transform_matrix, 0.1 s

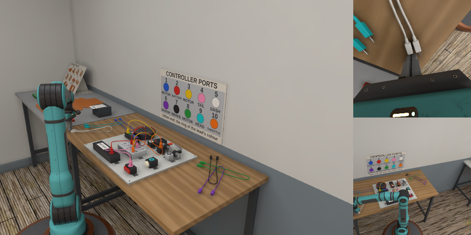R 369 474 14, 0 0 -100, -83 -55 0, 3. Base. Camera -463 -1189 725, 72 61 -33, 66 -75 3
matrix: 0.551 -0.835 0.003 0.369 -0.835 -0.551 0.002 0.474 0.000 -0.004 -1.000 0.014; gripper: 0.003
base: 0.000 0.000 0.000

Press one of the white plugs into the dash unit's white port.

gripper: 0.000
